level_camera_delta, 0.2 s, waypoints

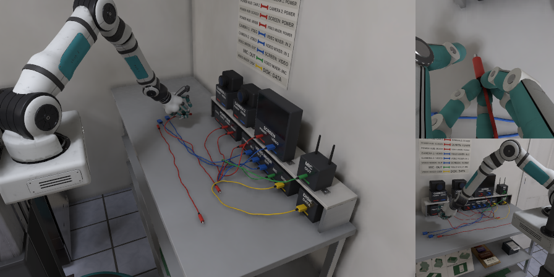R -107 668 1285, 51 73 45, -43 67 -61, 30, tips 0 -44 147, 6 -1 145, 7 11 149, -7 10 148, -12 -1 148. Base. Camera 755, 0 53 85, 100 0 0

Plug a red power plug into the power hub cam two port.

R519506484507515493485t500501500i485505488m499496498r502498499l512502494
